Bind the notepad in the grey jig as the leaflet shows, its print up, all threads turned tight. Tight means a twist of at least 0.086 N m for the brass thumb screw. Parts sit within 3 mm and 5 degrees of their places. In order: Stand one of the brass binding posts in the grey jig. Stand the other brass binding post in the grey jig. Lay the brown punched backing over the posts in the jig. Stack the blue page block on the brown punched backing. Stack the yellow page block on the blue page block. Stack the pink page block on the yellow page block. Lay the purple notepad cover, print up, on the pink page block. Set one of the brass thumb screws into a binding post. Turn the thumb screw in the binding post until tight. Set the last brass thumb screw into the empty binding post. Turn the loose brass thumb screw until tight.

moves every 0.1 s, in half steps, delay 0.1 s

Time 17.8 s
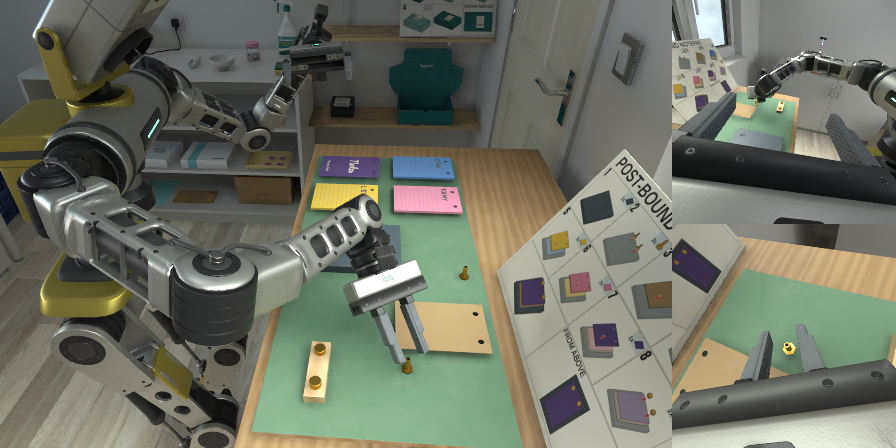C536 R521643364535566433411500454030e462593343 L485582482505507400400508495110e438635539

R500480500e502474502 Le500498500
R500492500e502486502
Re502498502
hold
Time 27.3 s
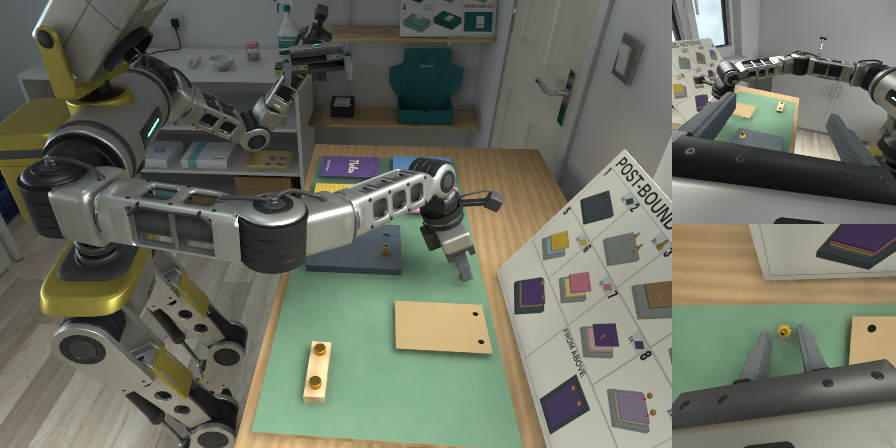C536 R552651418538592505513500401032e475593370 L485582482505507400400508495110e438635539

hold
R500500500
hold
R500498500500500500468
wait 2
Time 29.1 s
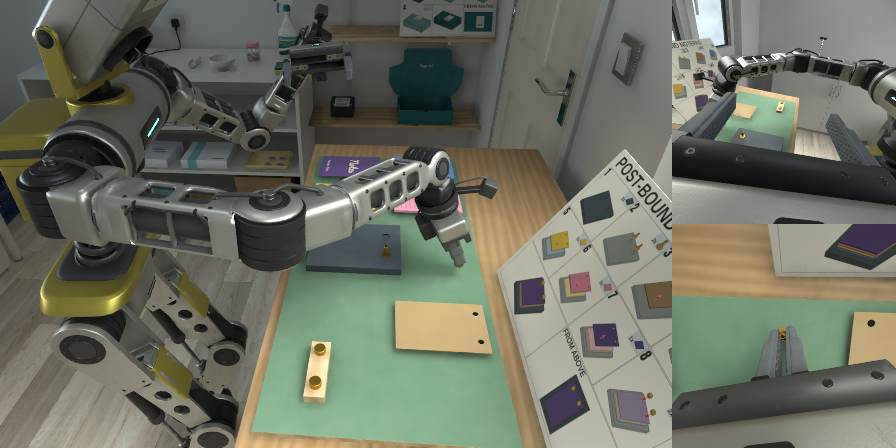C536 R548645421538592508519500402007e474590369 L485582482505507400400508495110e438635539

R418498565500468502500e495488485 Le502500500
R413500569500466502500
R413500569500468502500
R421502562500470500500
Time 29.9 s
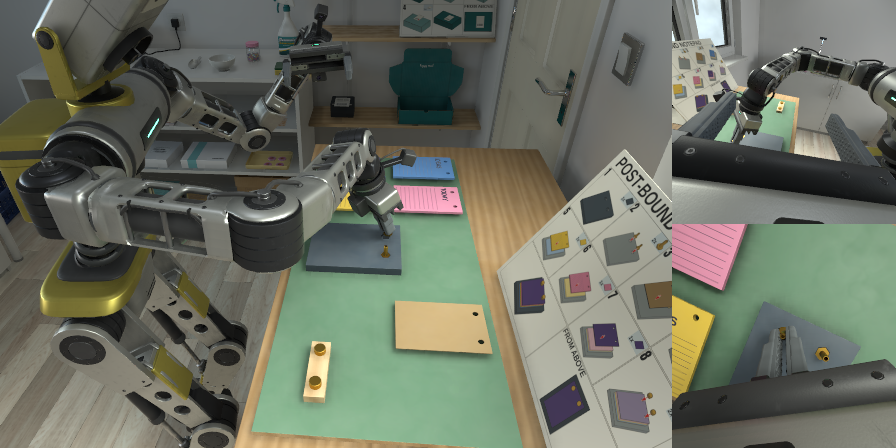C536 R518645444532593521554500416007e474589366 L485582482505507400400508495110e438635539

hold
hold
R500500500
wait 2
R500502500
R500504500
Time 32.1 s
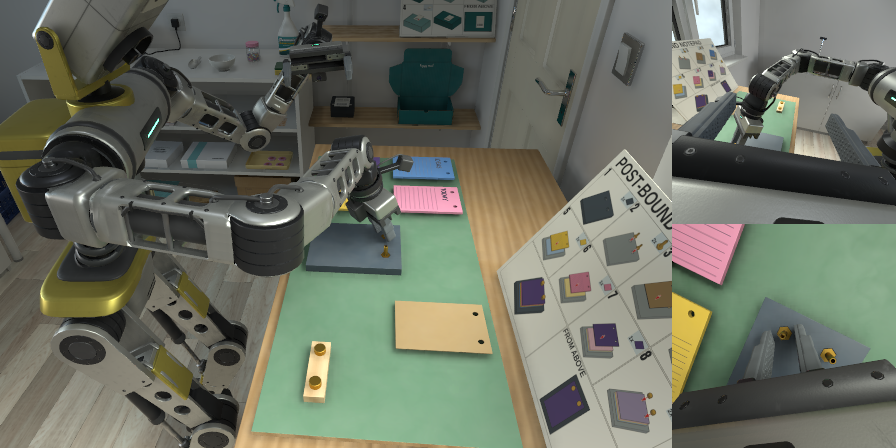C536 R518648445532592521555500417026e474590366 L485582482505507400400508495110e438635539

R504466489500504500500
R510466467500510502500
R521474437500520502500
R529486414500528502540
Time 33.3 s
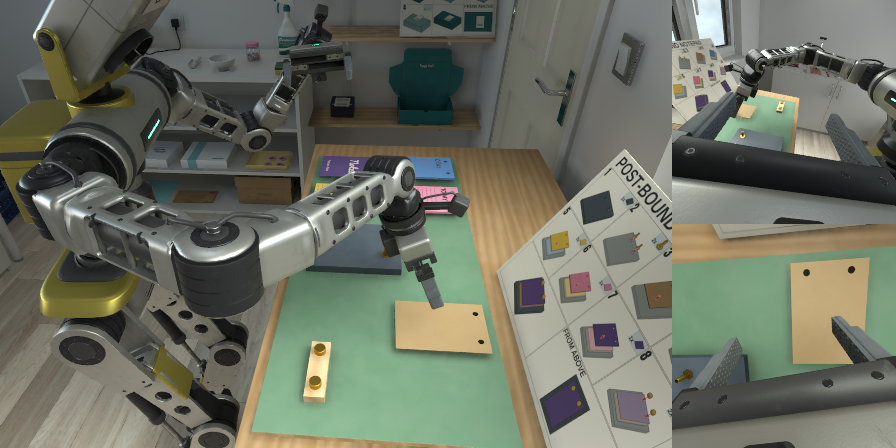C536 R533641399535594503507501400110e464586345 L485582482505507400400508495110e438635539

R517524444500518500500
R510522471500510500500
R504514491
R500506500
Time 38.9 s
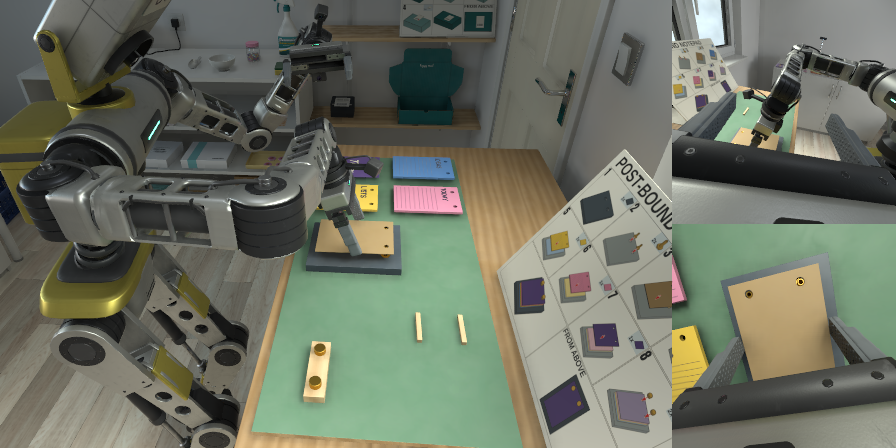C536 R504646439535594497492500400104e474586369 L485582482505507400400508495110e438636539

R500518500
R500510500
R500504500
hold
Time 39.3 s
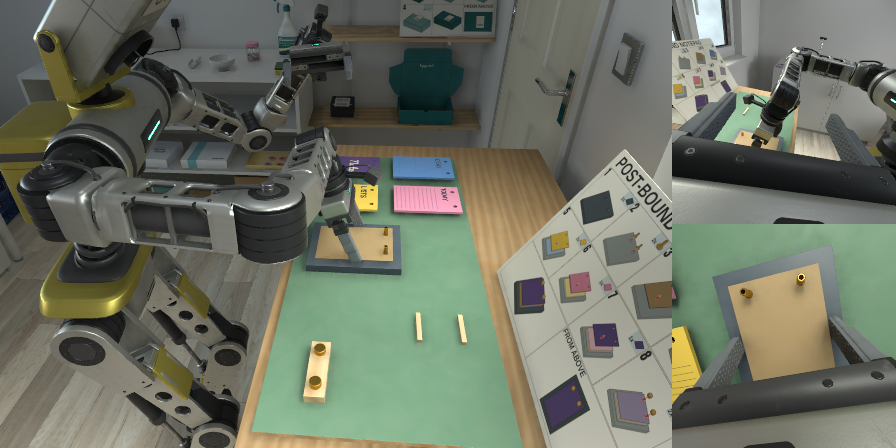C536 R504649439535594497492500400104e474588369 L485582482505507400400508495110e438636539

hold
R500500500500500500510 L506504503502496502500
L513510507505492505500
R500492500 L531522518512482513500
R500480500 L550536528519472520500
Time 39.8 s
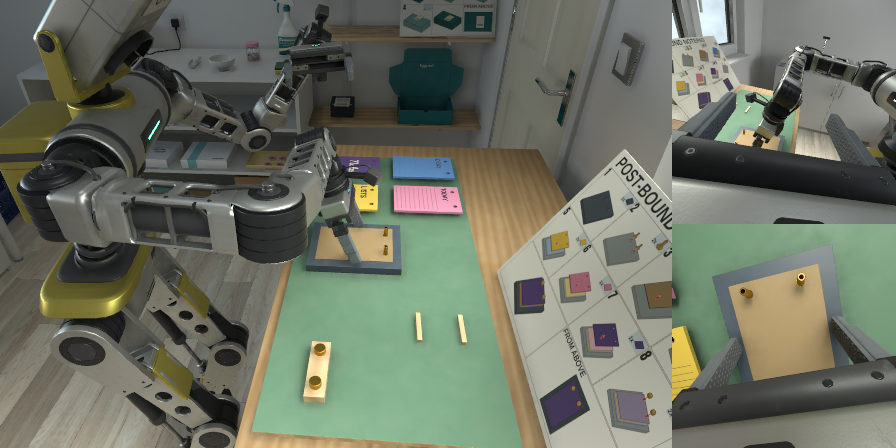C536 R504649439535594497492500400110e474588369 L486583483508509401400506493110e438635540

R500460498 L560552536524462525500
R499442494e496464491 L566562537525458527500
R494432478500502500500 L568566540525458527500
R490432457 L570568540525458527500
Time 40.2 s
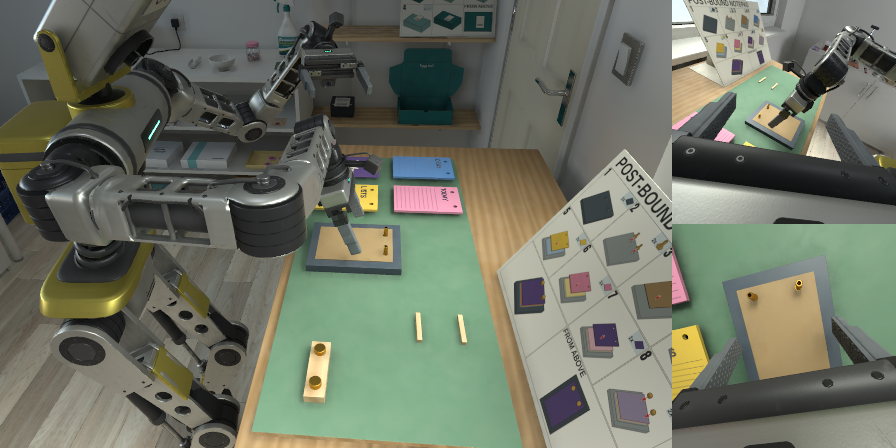C536 R504642438535594497492500400110e474584368 L498593490529527408406492468110e434631547

R483448431500502500500 L570568538527458528500
R479462412500504500460 L570566538527458528500e515478505
R474480403500504502460 L568566540527458528500
R475492401500504502460 L568566540527458530500
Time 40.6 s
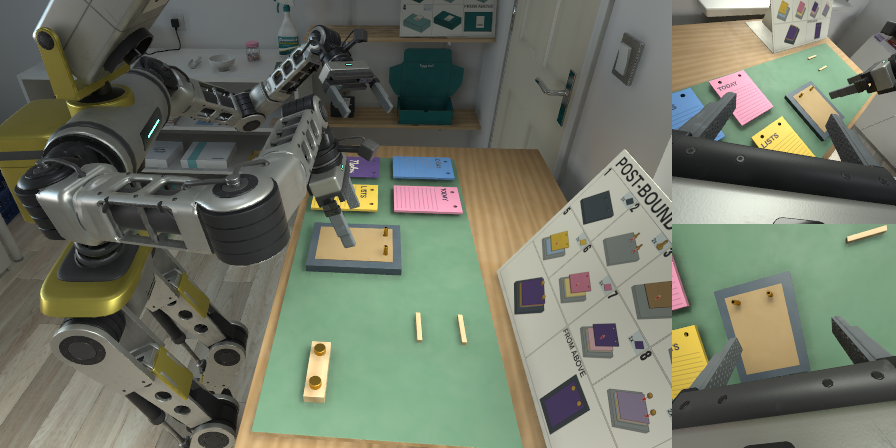C536 R500630425535594497490500400101e468578355 L513608498546551428423483439110e434627550

R475500401500504502468 L570566540527456530500
R475500399500504502500 L570566538527458528500
R475500399500504502500 L568568538527458528500
R475500401498506500500e419508427 L568566538525458527500
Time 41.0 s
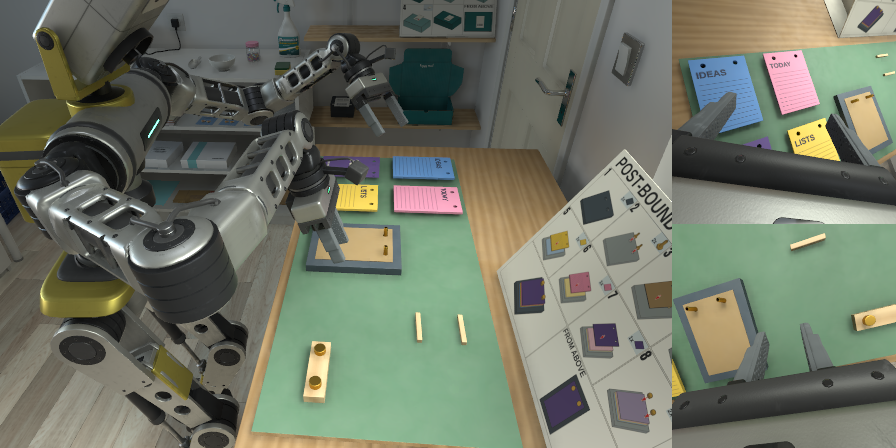C536 R495629403534594496488501401039e456580336 L528622507551573455450483415110e441621548

R475502401e411508434 L568566536525458527500
R474500403500504502500 L566566535525460527500
R478500416500504502500 L553560529522468521500
R483500431 L539550520517476516500
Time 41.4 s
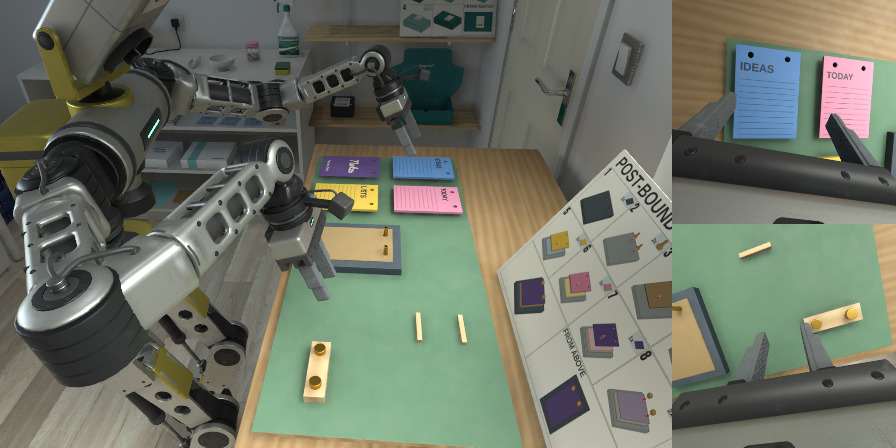C536 R489629382534594495485500401039e437583321 L542637515543589485480493402110e453615538

R490500459 L522536511509486508500
R496500481500502500500 L510522502
hold
L500504498500500500500
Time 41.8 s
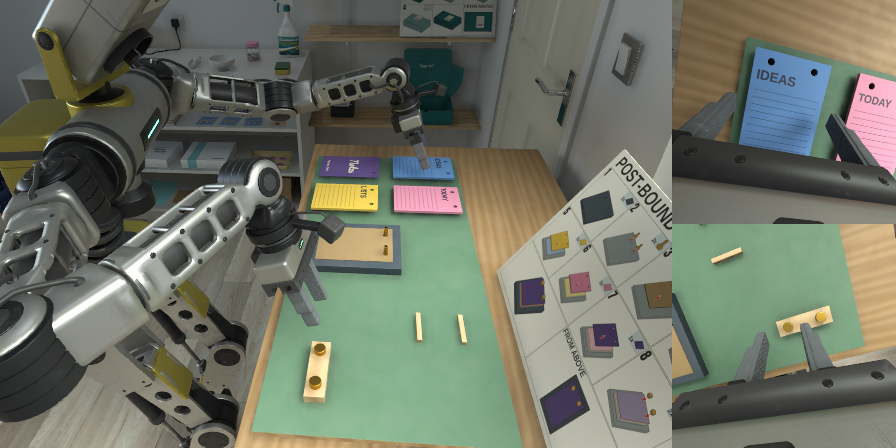C536 R487629372534594494483500401039e427585317 L548645519537593497492500400110e458612531

hold
hold
hold
L500504498
L500510498
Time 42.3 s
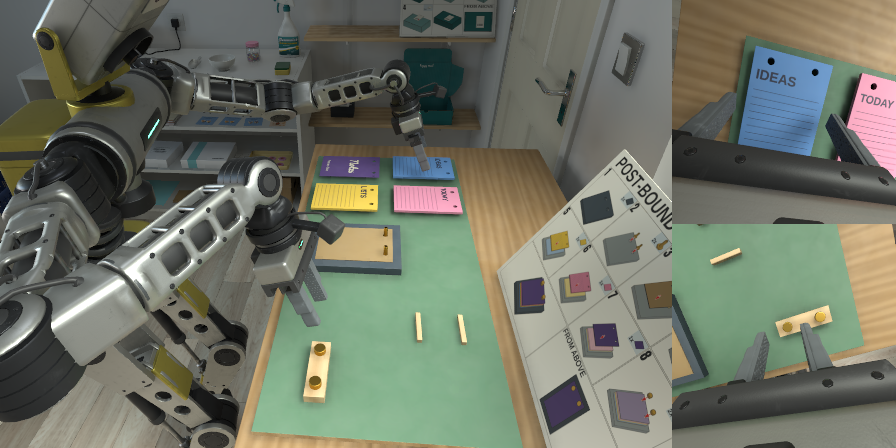C536 R487629372534594494483500402039e427585317 L548646518537593497492500400110e458613531

L501522496
L499530496
L498524498
L500514500
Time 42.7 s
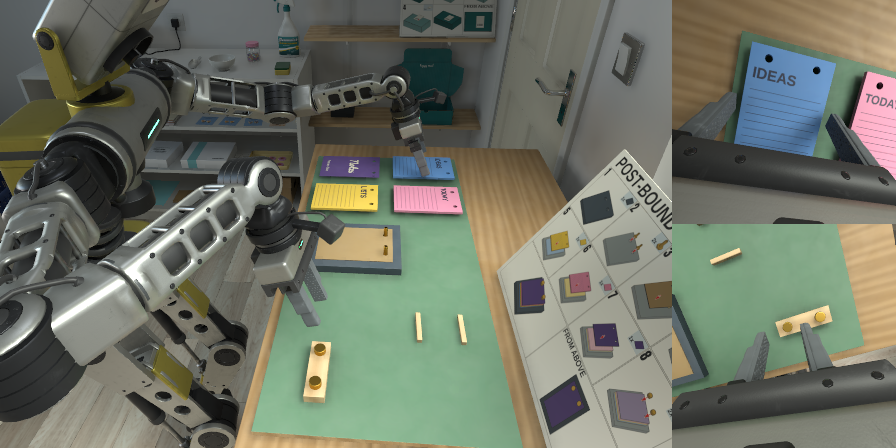C536 R487629372534594494483500402039e427585317 L548650518537593497492500400110e458614531

hold
hold
hold
L500500500500502500460
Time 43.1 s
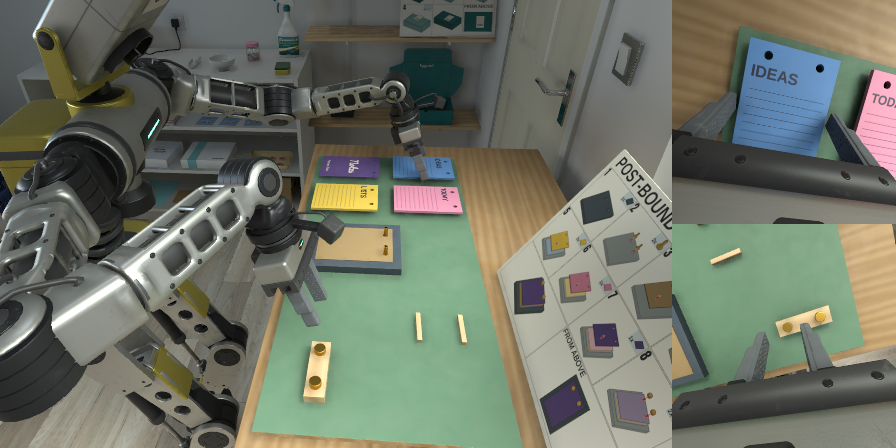C536 R487629372534594494483500402039e427585317 L548652518537593497492500400110e457615531

L500500500500502500460
L500500500500500500460
L500500500500500500490
L500500500500500500490
L500500500500500500490
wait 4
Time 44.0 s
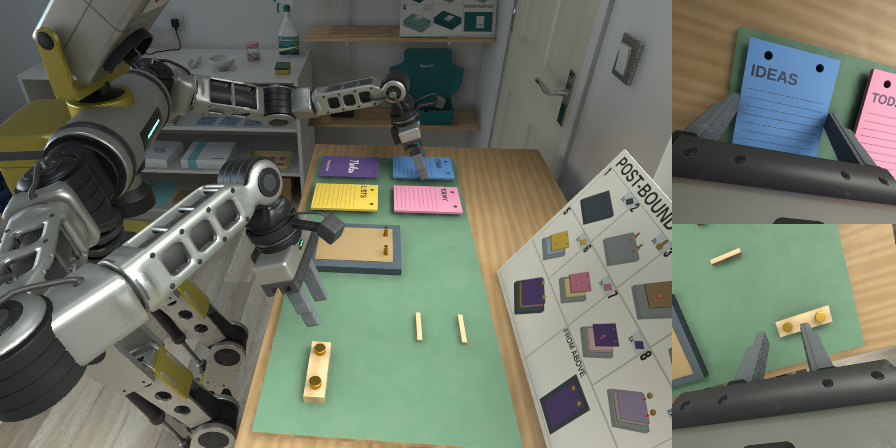C536 R487629372534594494483500402039e427585317 L548652518537593497491500400104e457615531

L500490500
L500478498
L497458493
L489446482
L476452459e500502498
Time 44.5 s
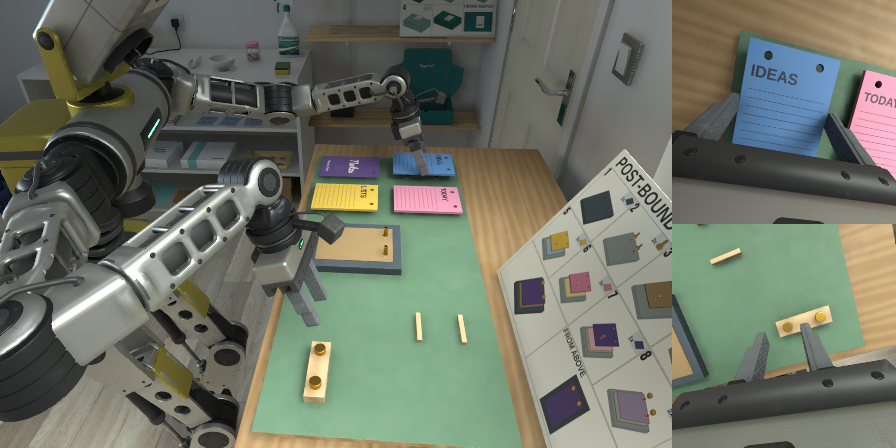C536 R487629372534594494483500402039e427585317 L548647517537593497491500400104e458614531

L460470433
L450488413
L447496406
L444502401500500502500
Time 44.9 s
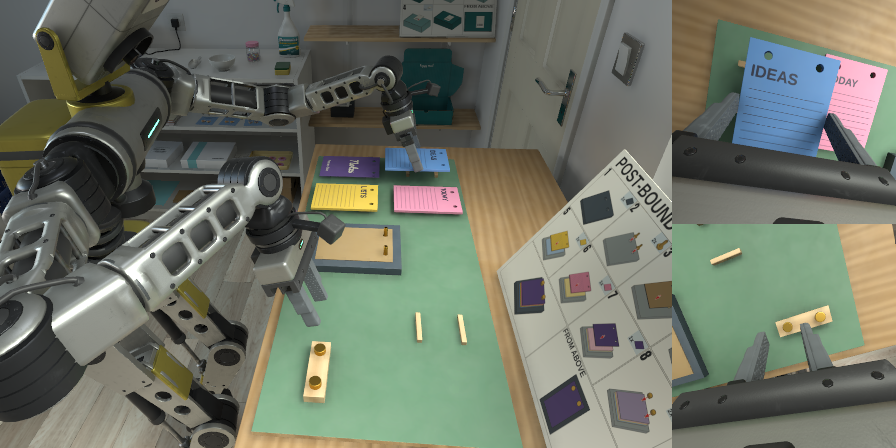C536 R487629372534594494483500402039e427585317 L540640504538592497492500400104e457616531

L444502401
L444500401e508504481
L444500401e511490486
L444500403e514488478
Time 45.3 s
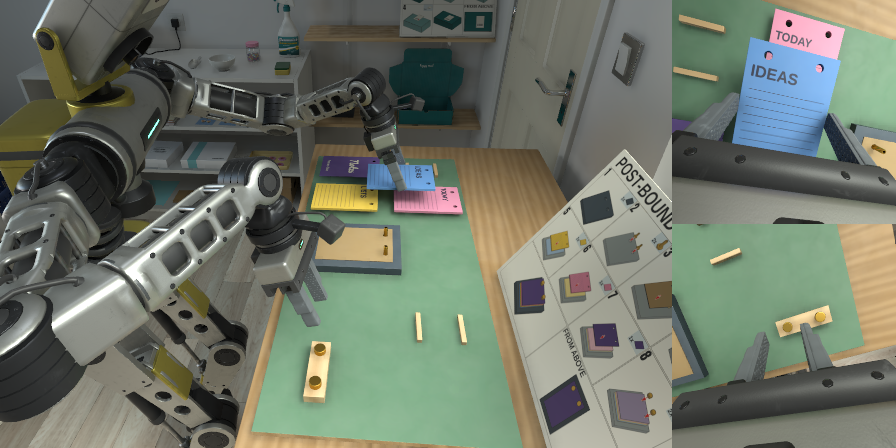C536 R487629372534594494483500402039e427585317 L528640483537593497492500400104e457620527

L446500402e518486471
L444500401e521480465
L444500401e522478460
L446500404e523472454
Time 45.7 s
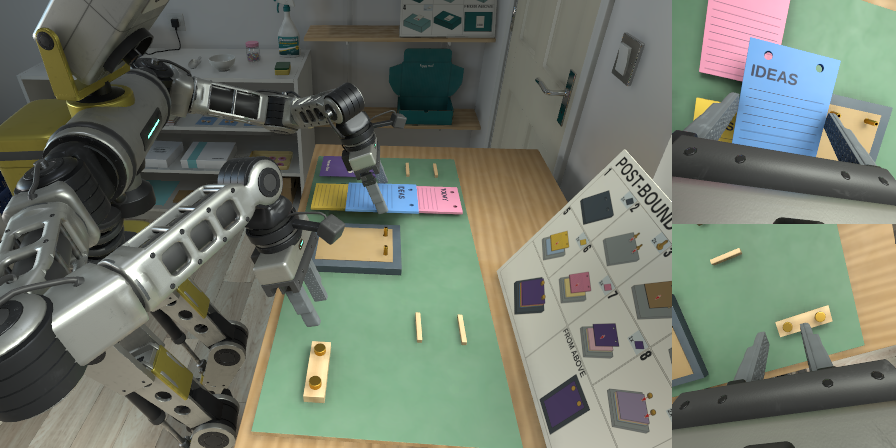C536 R487629372534594494483500402039e427585317 L517640462537593497492500400104e461616521

L447502406e524468452
L456508422e519474457
L465516440e509492463
L480516466
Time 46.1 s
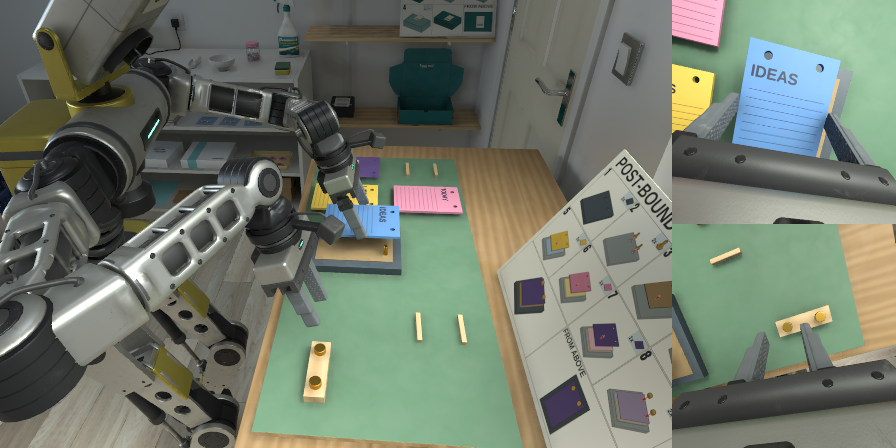C536 R487629372534594494483500402039e427585317 L506641443538593497492500400104e466611511

L493512486
hold
hold
hold
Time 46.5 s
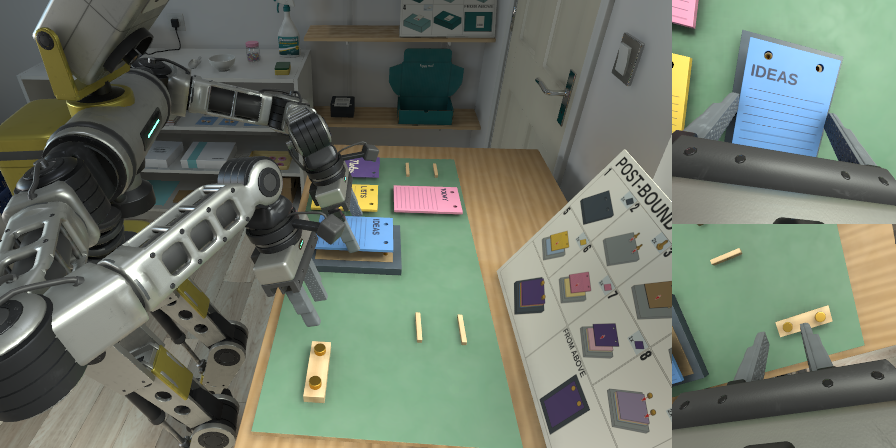C536 R487629372534594494483500402039e427585317 L503643438537593497492500400104e466611508

L500502502
L502504502
L502512502
L500518500
L500520500
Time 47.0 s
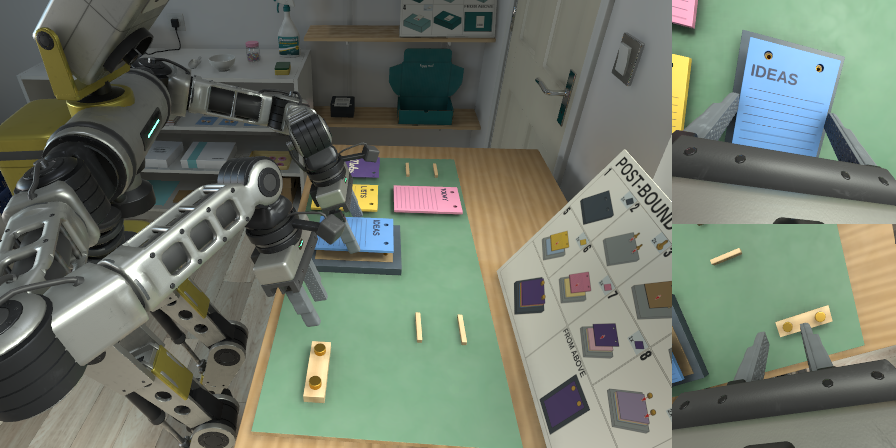C536 R487629372534594494483500402039e427585317 L503645439537593497492500400104e466612508

L500520500
L500514500
L500508500
hold
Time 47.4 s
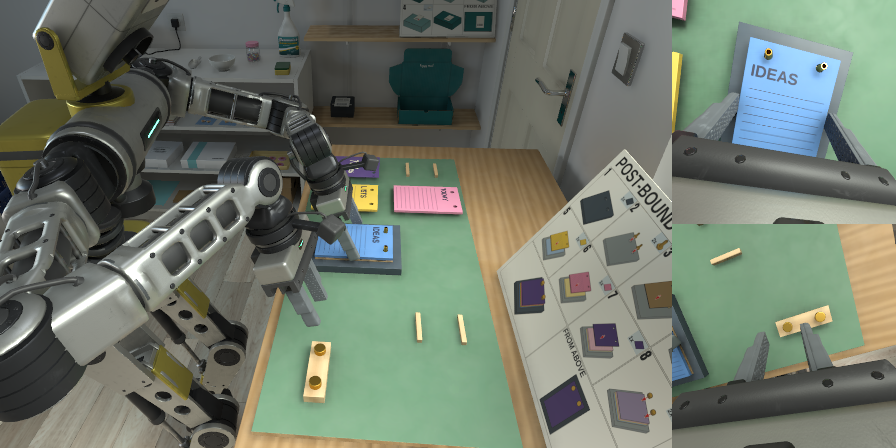C536 R487629372534594494483500402039e427585317 L503649439537593497492500400104e465614509

hold
hold
L500500500500500500510
hold
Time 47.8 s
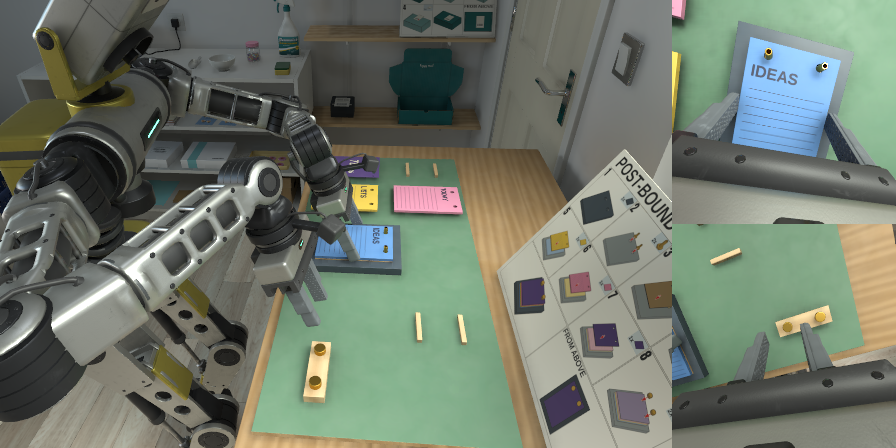C536 R487629372534594494483500402039e427585317 L503649439537593497492500400104e465614509

hold
hold
L500496500
L500490500
L499480504
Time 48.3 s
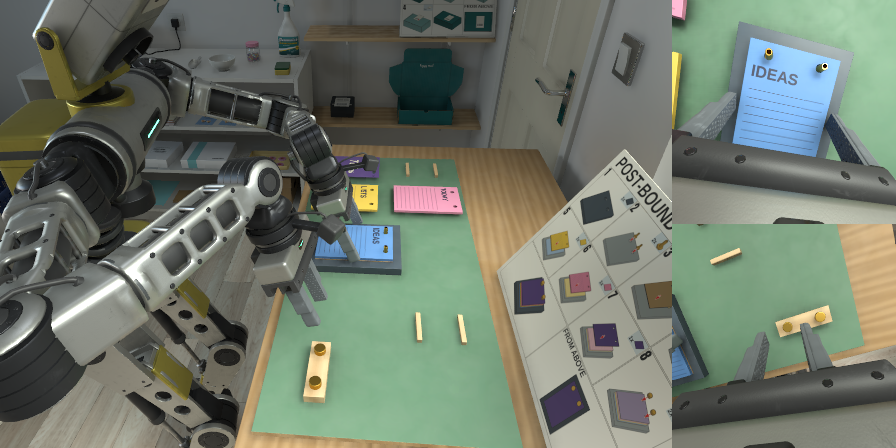C536 R487629372534594494483500402039e427585317 L503649439537593497492500400110e465614509

L498468512
L497464534
L496474564502500502500
L492486590
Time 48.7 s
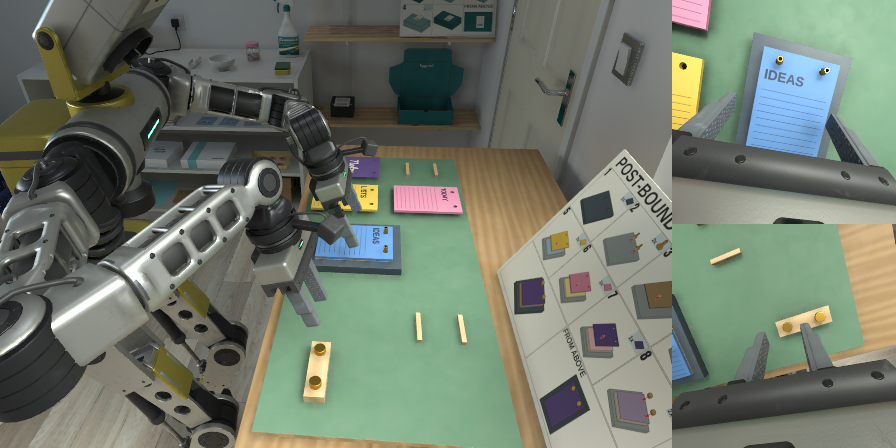C536 R487629372534594494483500402039e427585317 L503642444537593497492500400110e466611511

L492496604499500504500
L491500610499500504500
L490502612501500504500
L492506604501500504500
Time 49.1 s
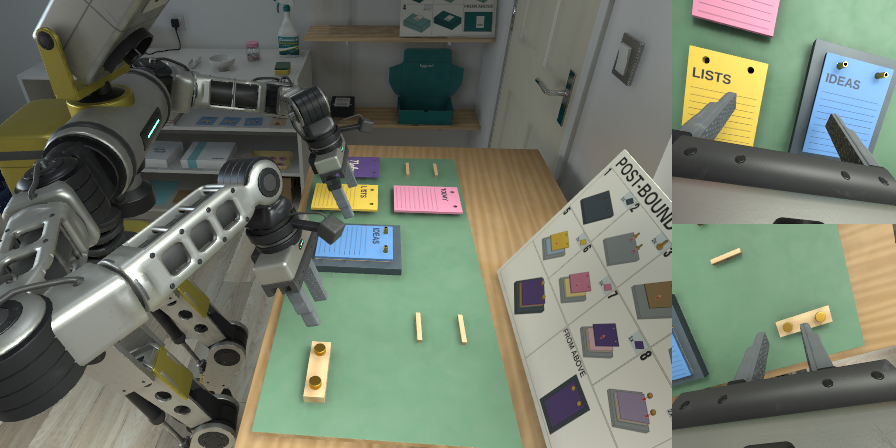C536 R487629372534594494483500401039e427585317 L501641466535594497492500400110e459611530

L492514592
L495520568502500502500
L497522538
L499518514
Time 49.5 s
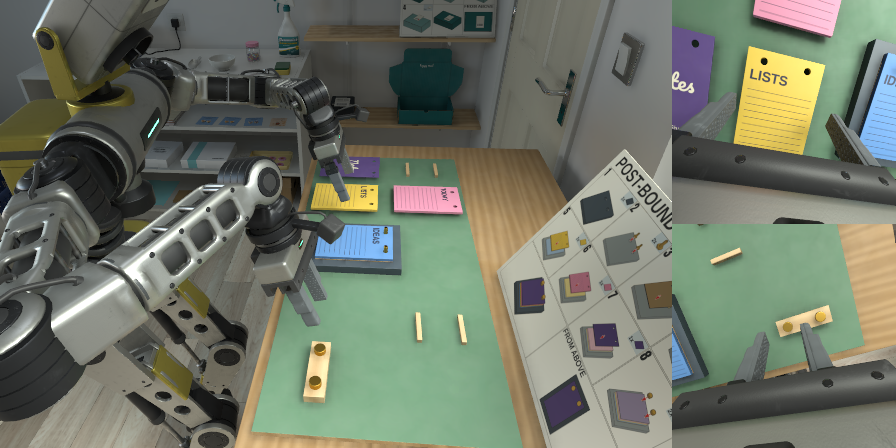C536 R487629372534594494483500402039e427585317 L499644484533594497491500400110e449611546

hold
hold
hold
L500504500
L500510500
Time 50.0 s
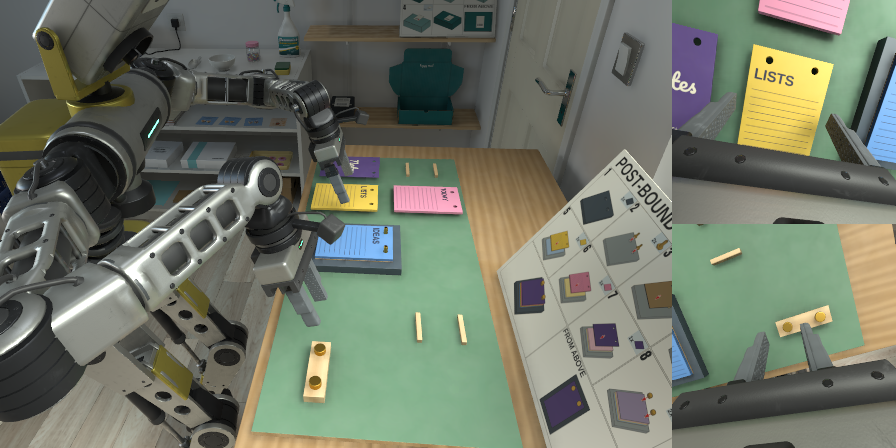C536 R487629372534594494483500402039e427585317 L499646484533594497491500400110e447612547

L498520500
L498528498
L500524498
L500514500
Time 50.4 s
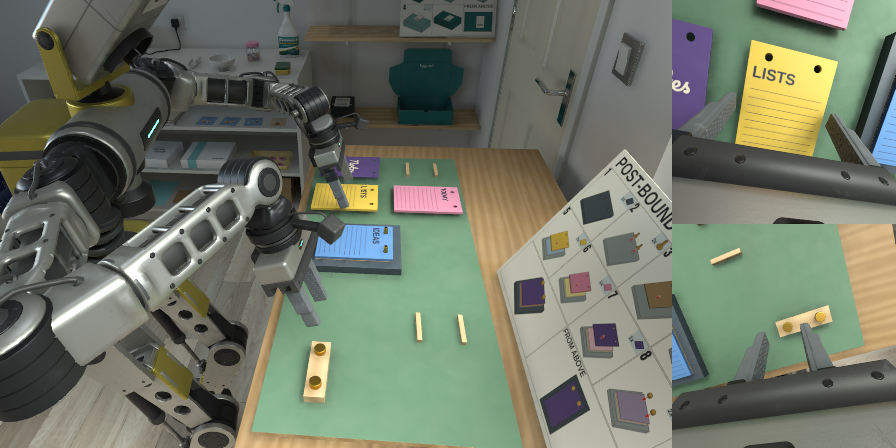C536 R487629372534594494483500402039e427585317 L499650484533594497491500400110e446613547

L500506500
hold
hold
L500500500500500500460
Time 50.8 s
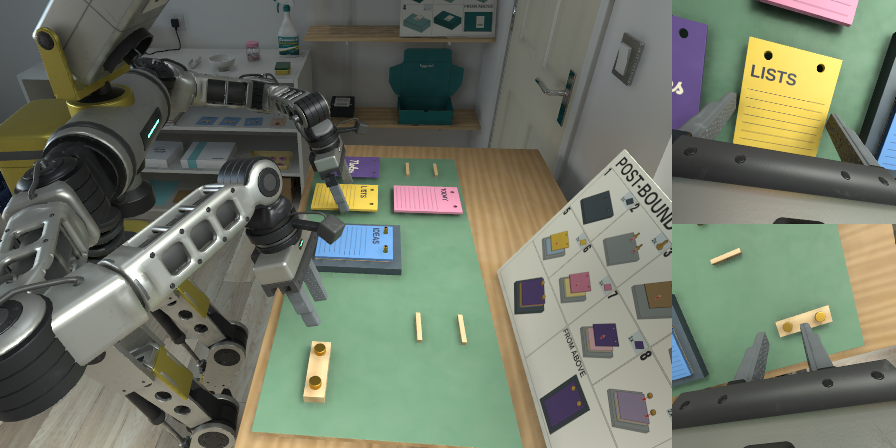C536 R487629372534594494483500402039e427585317 L499652484533594497491500400110e446614547

L500500500500498500460
L500500500500498500460
L500500500500500500490
L500500500500500500490
L500500500500500500490
